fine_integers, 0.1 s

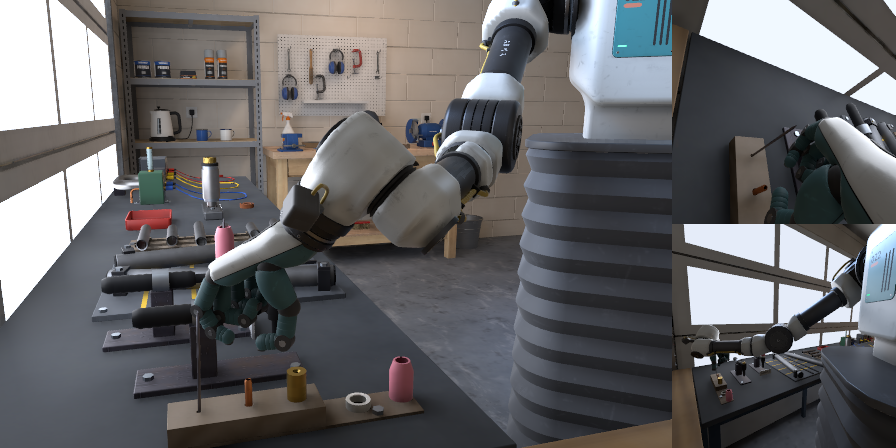R 594 -381 86, 0 -5 -100, 10 -99 5, 13, tips 17 26 106, 17 65 107, 6 43 74, -10 40 66, -22 39 59. Base. Camera 1029 -102 320, -90 -38 -20, -38 92 0
59450,-38141,8582,30867,1513,-44,1283,1716,2647,10627,1748,6533,10740,623,4327,7400,-1022,3988,6589,-2154,3871,5910,0,0,0

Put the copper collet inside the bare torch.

59443,-38186,6643,30873,1543,8,213,1761,3248,10423,1879,5945,10488,621,4338,7304,-1026,4043,6495,-2111,3899,5889,-2,7,0
